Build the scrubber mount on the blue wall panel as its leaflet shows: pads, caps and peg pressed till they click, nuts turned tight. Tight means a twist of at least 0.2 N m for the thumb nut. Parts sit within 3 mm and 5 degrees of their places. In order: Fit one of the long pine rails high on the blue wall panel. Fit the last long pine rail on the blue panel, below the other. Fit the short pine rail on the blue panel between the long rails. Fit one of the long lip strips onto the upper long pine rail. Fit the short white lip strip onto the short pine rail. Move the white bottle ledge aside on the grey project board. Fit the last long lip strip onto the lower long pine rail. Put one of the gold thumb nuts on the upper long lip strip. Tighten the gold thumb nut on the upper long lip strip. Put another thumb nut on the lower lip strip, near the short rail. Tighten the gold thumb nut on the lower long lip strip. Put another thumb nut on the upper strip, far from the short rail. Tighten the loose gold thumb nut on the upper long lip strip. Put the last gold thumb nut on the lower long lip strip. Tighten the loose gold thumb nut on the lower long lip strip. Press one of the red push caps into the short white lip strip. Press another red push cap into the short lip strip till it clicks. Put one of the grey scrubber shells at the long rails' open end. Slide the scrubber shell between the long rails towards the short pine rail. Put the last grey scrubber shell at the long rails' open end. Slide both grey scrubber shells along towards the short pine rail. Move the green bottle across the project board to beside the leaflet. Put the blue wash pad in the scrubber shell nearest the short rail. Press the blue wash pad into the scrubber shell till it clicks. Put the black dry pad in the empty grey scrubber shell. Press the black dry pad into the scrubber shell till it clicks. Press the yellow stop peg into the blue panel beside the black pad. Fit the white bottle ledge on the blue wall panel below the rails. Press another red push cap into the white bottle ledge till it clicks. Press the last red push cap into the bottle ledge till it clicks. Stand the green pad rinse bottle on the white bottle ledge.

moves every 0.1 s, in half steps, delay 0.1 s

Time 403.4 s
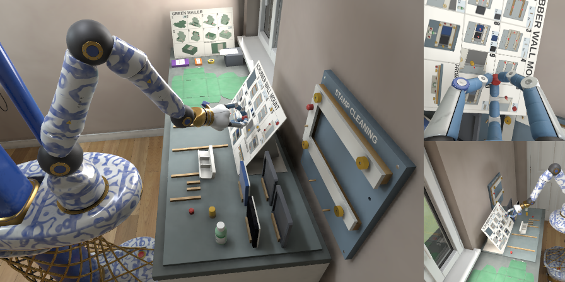C543 R519651441581540543554422470011t500488646i515508646m489507646e427558395

R552460418502524475500
R556464420504524473500
R563466422505526475500
R569470430507526476500i477488485m522488486
R575476440508524478500
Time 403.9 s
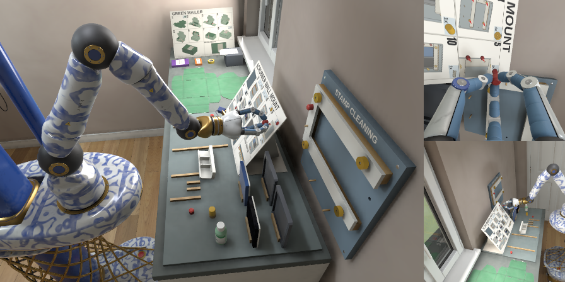C543 R536639417596516522525413457011t500488646i515507646m489507646e433561393

R584482454508522478500
R579488474506518482500
R560496492502510490500
R537498501502504496500
R517500502
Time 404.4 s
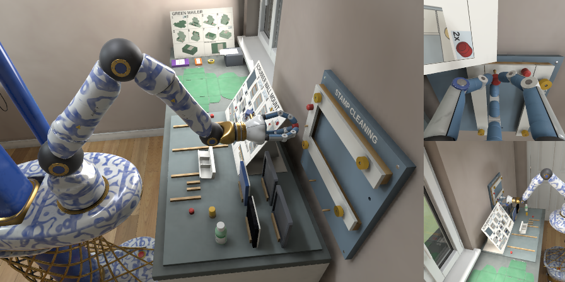C543 R554635408600501509506413451011t500488646i514508646m489506646e442569394

hold
hold
hold
R505504503
R513504503
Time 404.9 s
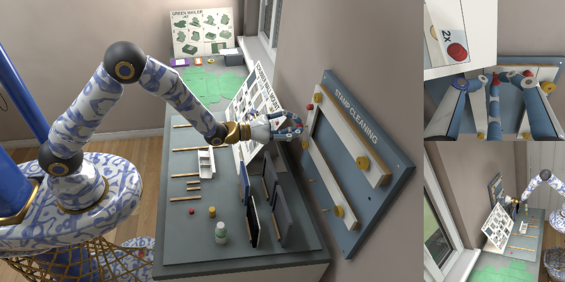C543 R557636408600501508505413450011t500488646i514508646m489506646e444571395

R515504503500502500500
R511500501
R506498501
hold
hold
R497500500
